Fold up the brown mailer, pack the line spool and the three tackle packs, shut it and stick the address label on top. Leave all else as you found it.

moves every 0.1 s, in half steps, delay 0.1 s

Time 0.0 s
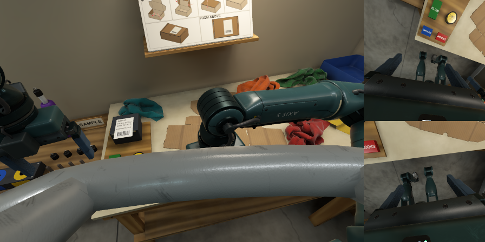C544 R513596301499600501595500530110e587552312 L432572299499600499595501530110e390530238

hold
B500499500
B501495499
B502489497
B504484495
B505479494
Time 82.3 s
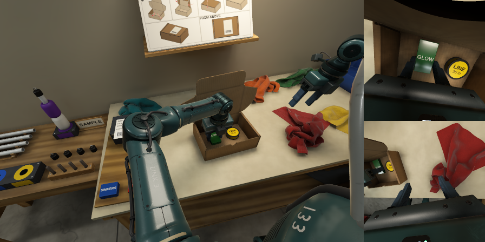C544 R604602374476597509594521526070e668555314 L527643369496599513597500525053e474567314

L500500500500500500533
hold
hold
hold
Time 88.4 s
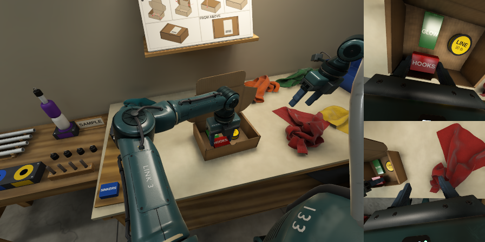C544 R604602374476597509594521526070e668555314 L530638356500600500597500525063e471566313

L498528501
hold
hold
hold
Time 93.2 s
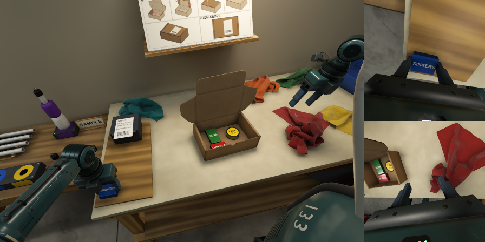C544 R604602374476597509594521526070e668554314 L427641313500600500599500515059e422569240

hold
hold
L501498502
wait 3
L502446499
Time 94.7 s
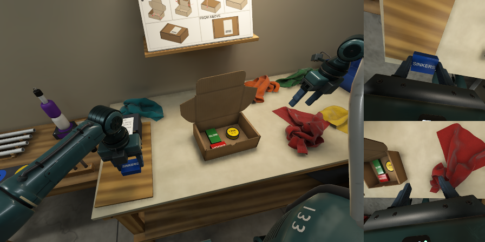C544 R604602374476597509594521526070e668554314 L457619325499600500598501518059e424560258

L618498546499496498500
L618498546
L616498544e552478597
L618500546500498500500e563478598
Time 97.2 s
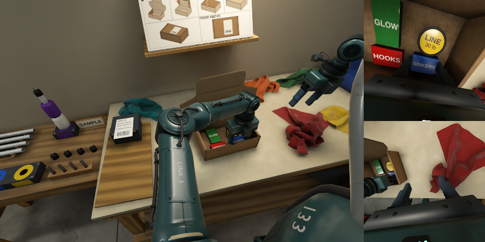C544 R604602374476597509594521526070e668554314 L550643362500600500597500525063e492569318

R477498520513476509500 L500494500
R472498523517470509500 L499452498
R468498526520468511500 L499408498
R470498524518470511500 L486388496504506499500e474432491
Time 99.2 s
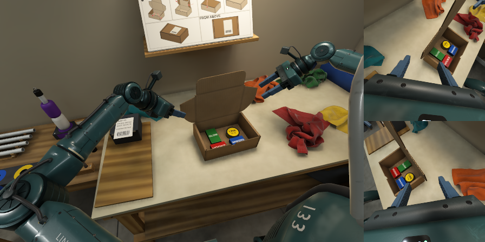C544 R576600395431571511517501598070e656567327 L490602371555571543564498423070e431569278

L502500499
R496504501500500500460 L502504501501500502460
R484516501500500500460 L514518510501500502460e508496514
R470532503500500500460e481504514 L525532520500500500460
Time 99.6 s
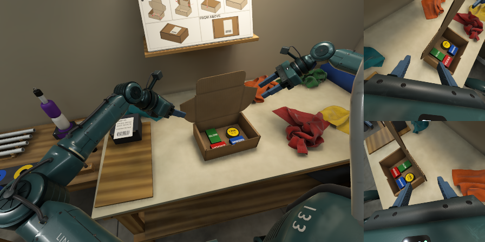C544 R574601395430571511517501599056e655568328 L491603371555572544564499423060e432569279

R464540507499500498460 L528538525500502500460
R466534506500498500460 L525536520500504500460
R479524500500496500462 L518524511500504500460
R491510497500496500500 L511510501500504500467
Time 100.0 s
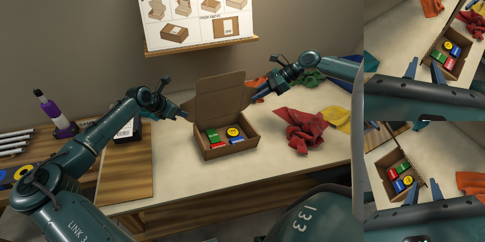C544 R568608396431571510515502599020e651569331 L496610375556572542562498421024e435571284

R497502490 L508502493
R500500487 L507502489
R501502489498502501500 L505500490498498499500
R502502487498506499500 L503500489496494499500
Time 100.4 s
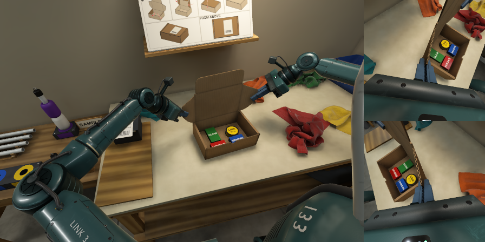C544 R567608394430571509514502599002e652569330 L498610374557571541561498421002e434571283

R499500484495516497500 L507500488494482500500
R499500482495528497500 L510500486494470502500
R494500479497544497500 L516502485497456503500
R491500478499554496500e521454481 L518502484497448503500
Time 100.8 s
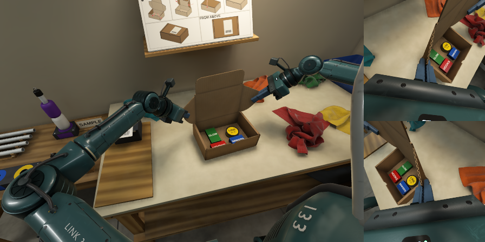C544 R567608391434572521534503594002e657566327 L500610371546572551576497435002e433567281

R489500478499554496500e510450486 L521504485497446503500e507488510
R487502479499552496500 L521504487494446502500e516502524
R485502479496554495500e487476506 L522504491494444502500
R482502482496556495500e472492519 L523504493496444501500
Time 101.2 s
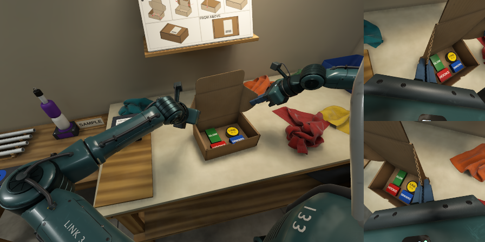C544 R565608386449573546568502573002e657558325 L504609368521573565595498470002e435565284

R479502486499558496500 L526506496496442501500
R478502488499560496500 L527506498496440501500
R478502488499560498500 L527508500498440501500
R478504488504558499500 L527510500502442501500
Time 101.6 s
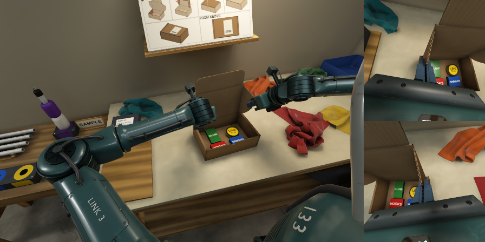C544 R561608384475573564593500537002e647556331 L509609368490573568599500514002e447564298

R483510486513548502500e432498531 L521516494514452504500e566504551
R492520480530532508500e458514519 L516524485531468505500e545514537
R501528475546516513500e483538513 L512532478545484509500
R504534472552506513500e487556512 L509538474552494513500
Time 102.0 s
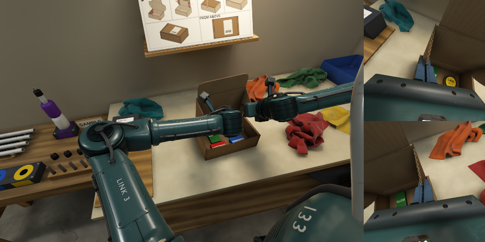C544 R559611379488555583599503513002e638560336 L513612365470555578593498538002e458566306

R505538475554502513500e485564513 L506542477555498515500
R504540480557500514500 L504546480557500514500
R504532484545500509500 L504538484545500511500
R502516491520500504500
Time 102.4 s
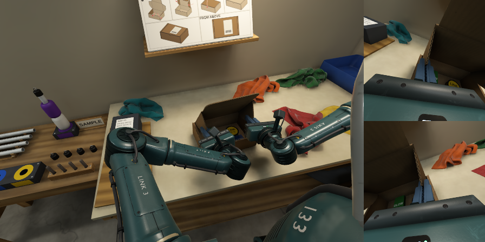C544 R560618375484516597599508515002e633575338 L514619361466517593593493536002e465577310

L501506498502500499500
L499504498
hold
hold
R498500501498500499540
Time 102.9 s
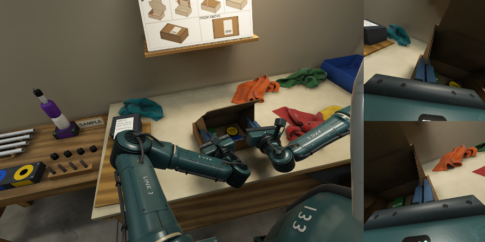C544 R560618374484515598599508515002e633576338 L514620360466515593593492535002e465578310

R498500501498500499540
R498500501500500500540
R500500500500500500533e494492502
Re494492502
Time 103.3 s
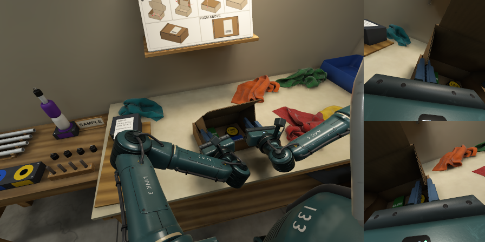C544 R560618375484515598599508515025e633575338 L514620360466515593593492535002e465578310

R500500500
hold
hold
R504496480
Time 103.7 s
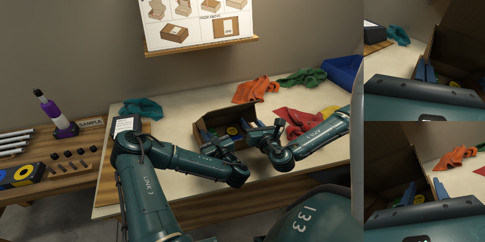C544 R560618374484516598599508515045e632574338 L514620360466515593593492535002e465578310

R510490443499498498500
R534496441496490487500
R569514481492478467500e610490456
R589520519490468453500e655480424
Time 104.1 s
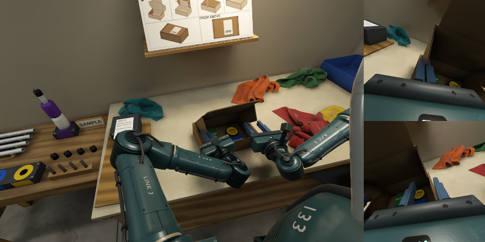C544 R565618366480519596598502520045e643574334 L514620360466515593593492535002e465578310

R581514534489464449500e649478407
R550488539487464450500e603460421 Le500500500
R518458547486464448500e555444448 L500504500
R484430551488464447500e511428482
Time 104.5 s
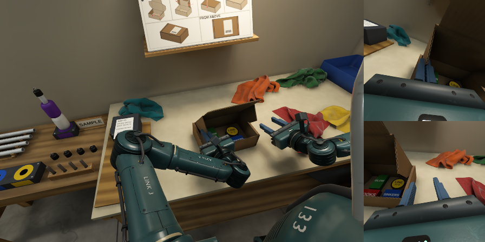C544 R579618373468537587585470544045e666566319 L514620360466515593593492535002e465578310

R463416549487464450500e476406505
R453408539487464450500
R453408523488466447500e445392511
R450414501488466447500e439404506
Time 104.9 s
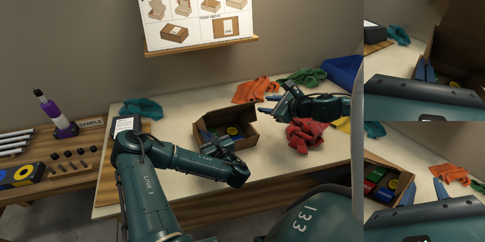C544 R572600382464556574555448566045e658545320 L514620360466515593593492535002e466578310

R448422480486464448500
R443430469486464448500
R435446463486464448500
R420468464486464446500
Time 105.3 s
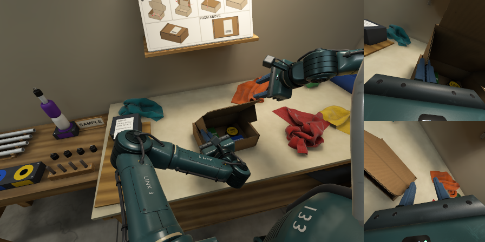C544 R560584378472575561515441579045e642528321 L514620360466515593593492535002e466578310

R405488464486464446500
R422508463490472459500e393478514
R465524460494484481500e452488502
R502532464
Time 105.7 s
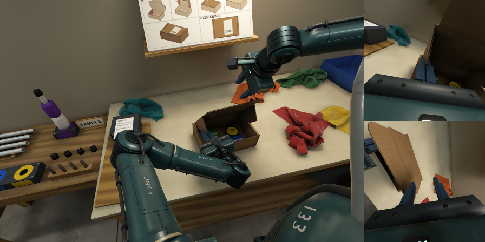C544 R544582370487586549478449583045e622522324 L514620360466515593593492535002e466578310

R512540471
R507546481
R504554493
R501558504
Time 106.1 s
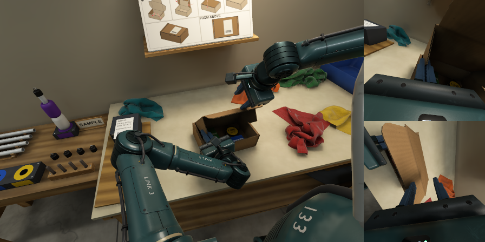C544 R545589365486586549478449583045e623523324 L514620360466514593593492535002e466578310

R498556515
R498544520e485514513
hold
R498508509
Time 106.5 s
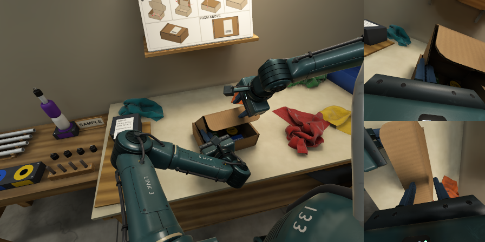C544 R545598366487587548477450584045e621526327 L514620360466515593593493536002e466578310

L500502500499500498500
hold
R499504504
L500502500499500498512
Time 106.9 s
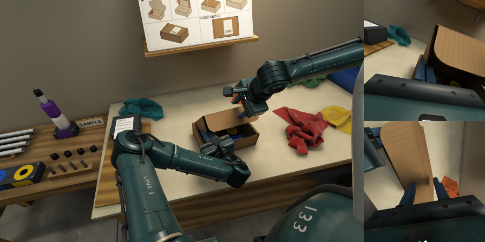C544 R545598366487587548477450584045e621526327 L514620360465515593593493536002e466578310

hold
hold
hold
L506498484
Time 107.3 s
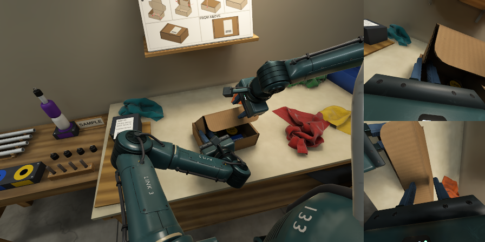C544 R545598366487587548477450584045e621526327 L514620360465516593593493536014e466578310

L516492456
L515494445494504500500
L498500459481508499500e478488490
L481508479472510498500e456474480
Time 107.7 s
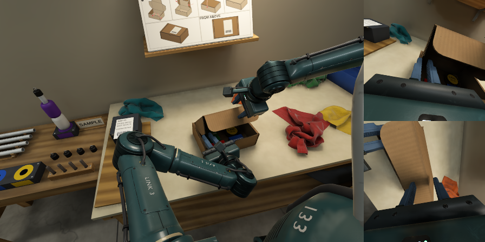C544 R545598366487587548477450584045e621526327 L516619351468521592594494534014e464578309

L472512492470512499500e443468471
L472516496472512498500e446472468
L474520497475510499500
L483528499481506499500
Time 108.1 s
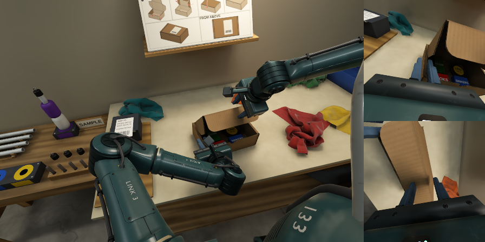C544 R545598366487587548477450583045e622526327 L510623350476540588596499527014e454572303

L492534500
L498530501
hold
hold
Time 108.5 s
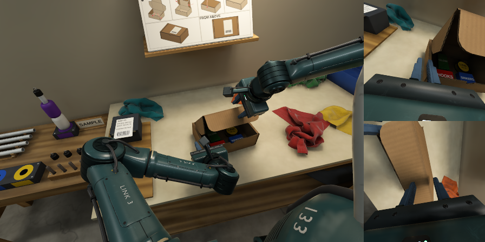C544 R545598366487586549477450583045e621526327 L509626350477542588597499526014e452574302

hold
R499508504
R501526504500498500500
R502546501500494500500
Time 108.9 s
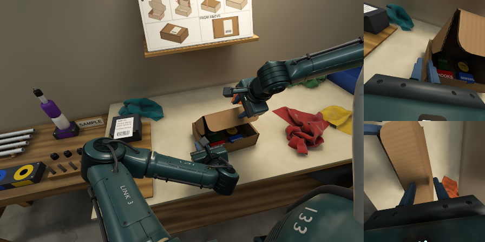C544 R545599366486586548477450583045e621527327 L509626350477541588597499526014e452574302

R502558506
R501558510
R503554510
R503546503e488514510
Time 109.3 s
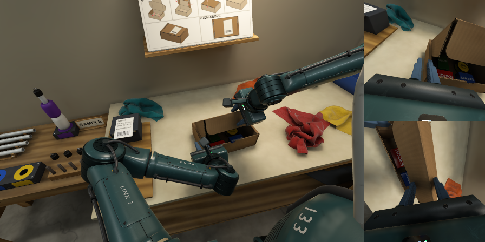C544 R545609366485586548475450583046e620531330 L509626350477541588597499526014e452574302

R504540499
R503536497
R503538495
R503536497
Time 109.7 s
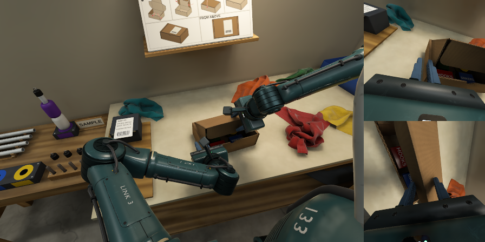C544 R546616365485586549475449582046e619533331 L509626350477541588597499526014e452574302

R502526499
hold
hold
L498518501
